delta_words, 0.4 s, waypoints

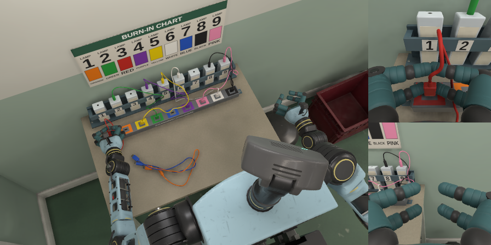R 373 1147 639, -37 8 92, 93 0 37, 21, tips 19 -19 109, 19 19 109, -19 19 109, -19 -19 109. L -332 1254 544, -34 32 88, 93 -1 36, 0, tips 19 5 104, 19 -4 102, -19 -12 108, -19 14 107. Base. Camera 2125, -1 91 41, 100 1 0

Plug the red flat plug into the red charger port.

R right 0i500500500m500500500r500500500 L left 2 down 1 away 5t500490493i500515489m500520481r500480481 B500500500
